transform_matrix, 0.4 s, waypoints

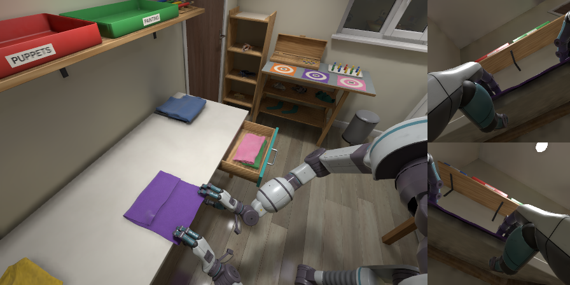R 675 -134 782, 98 11 -17, 17 -2 98, 49, tips 22 24 153, 30 93 154, 6 94 154. L 674 77 784, 98 -11 -17, -17 0 -98, 48, tips 22 -25 153, 30 -92 154, 6 -94 154. Base. Camera 434 352 1649, 28 -68 -68, -91 -41 4
right matrix: -0.107 0.173 0.979 0.675 0.994 -0.017 0.112 -0.134 0.036 0.985 -0.170 0.782; gripper: 0.049; thumb: 0.022 0.024 0.153; index: 0.030 0.093 0.154; middle: 0.006 0.094 0.154
left matrix: -0.107 -0.173 0.979 0.674 -0.994 -0.003 -0.109 0.077 0.022 -0.985 -0.172 0.784; gripper: 0.048; thumb: 0.022 -0.025 0.153; index: 0.030 -0.092 0.154; middle: 0.006 -0.094 0.154
base: 0.000 0.000 0.000

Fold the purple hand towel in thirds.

right matrix: -0.106 0.181 0.978 0.673 0.994 -0.017 0.111 -0.135 0.037 0.983 -0.178 0.787; gripper: 0.043; thumb: 0.021 0.028 0.153; index: 0.030 0.089 0.154; middle: 0.006 0.089 0.155
left matrix: -0.106 -0.187 0.977 0.672 -0.994 -0.006 -0.109 0.077 0.026 -0.982 -0.186 0.790; gripper: 0.043; thumb: 0.021 -0.028 0.153; index: 0.030 -0.088 0.154; middle: 0.006 -0.089 0.154
